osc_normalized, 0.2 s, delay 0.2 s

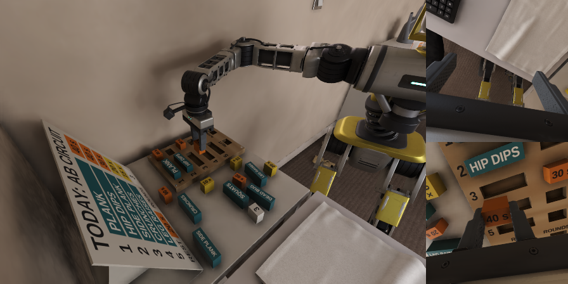R 362 -517 95, -1 1 -100, -38 -92 0, 35. L 471 133 308, 0 0 -100, 0 -100 0, 110. Base. Camera 801 -174 521, -67 -44 -60, -55 84 0

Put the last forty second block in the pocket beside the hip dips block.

[0.057, -0.258, -0.052, 0.001, -0.001, 0.048, 0.55, 0.000, 0.000, 0.000, 0.000, 0.000, 0.000, -1.00, 0.000, 0.000, 0.000]
